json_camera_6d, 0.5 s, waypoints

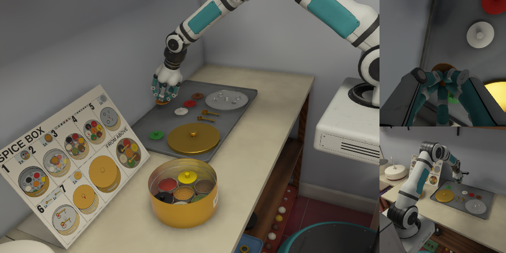R -104 -118 1310, -26 69 67, 38 71 -59, 9, tips 0 -13 147, 11 -3 146, 7 10 146, -8 11 147, -14 -4 147. Base. Camera 708, -9 -84 -53
{"arm": {"position": [-0.104, -0.118, 1.310], "rotation": [0.887, -0.099, 0.451, 0.379, 0.715, -0.588], "gripper": 0.009, "thumb": [0.000, -0.013, 0.147], "index": [0.011, -0.003, 0.146], "middle": [0.007, 0.010, 0.146], "ring": [-0.008, 0.011, 0.147], "little": [-0.014, -0.004, 0.147]}, "base": [0.000, 0.000, 0.000]}

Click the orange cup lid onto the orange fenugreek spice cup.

{"arm": {"position": [-0.073, -0.064, 1.132], "rotation": [0.888, -0.100, 0.450, 0.380, 0.711, -0.592], "gripper": 0.000, "thumb": [0.000, -0.004, 0.142], "index": [0.002, -0.001, 0.141], "middle": [0.001, 0.001, 0.140], "ring": [-0.001, 0.001, 0.140], "little": [-0.002, -0.001, 0.140]}, "base": [0.000, 0.000, 0.000]}
